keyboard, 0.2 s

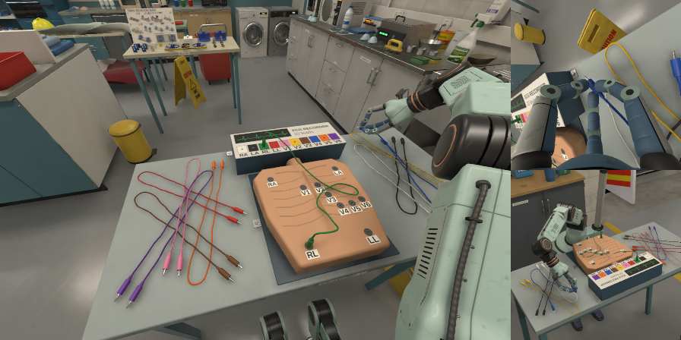R 420 399 609, -41 82 41, 56 58 -59, 11, tips 0 -20 147, 10 1 145, -11 1 146. Base. Head -13 46. Camera 484, 0 72 70, 100 0 0

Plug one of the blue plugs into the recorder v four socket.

> a14 r8 s3 k2 q4 l2 x11
